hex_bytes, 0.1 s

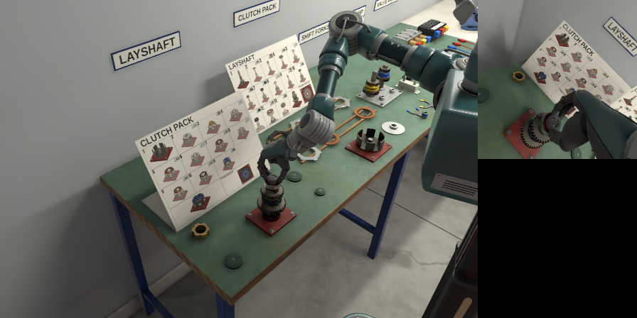R 91 762 874, 1 100 -1, -86 1 52, 23, tips 13 27 124, 24 66 125, 6 65 124, -10 40 61, -21 40 56. Base. Camera 930, -1 62 78, 100 1 0

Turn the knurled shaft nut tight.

8008008007FE805A7EE9680A80F7FD8008008008008008008008008007FC8007F1800800800
